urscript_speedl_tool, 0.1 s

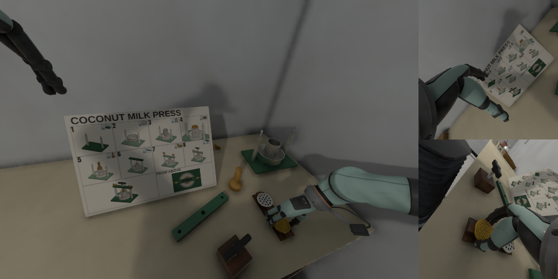R 242 431 201, -2 100 0, -100 -2 3, 47, tips 13 10 104, 18 69 105, 4 69 105. L -201 62 152, 0 100 0, 20 0 -98, 81, tips 13 10 103, 18 -89 104, 3 -90 105. Base. Camera 453, 3 57 82, 100 -6 0

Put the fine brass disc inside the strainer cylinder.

speedl(in_tool([-0.001, -0.004, -0.022, 0.00, 0.01, 0.09]), a=5) # right
rq_move(154) # right
set_thumb([0.000, 0.000, 0.000]) # right
set_index([0.000, 0.000, 0.000]) # right
set_middle([0.000, 0.000, 0.000]) # right
speedl(in_tool([0.000, 0.000, 0.000, 0.00, 0.00, 0.00]), a=5) # left
rq_move(0) # left
set_thumb([0.000, 0.000, 0.000]) # left
set_index([0.000, 0.000, 0.000]) # left
set_middle([0.000, 0.000, 0.000]) # left
set_base([0.000, 0.000, 0.00])
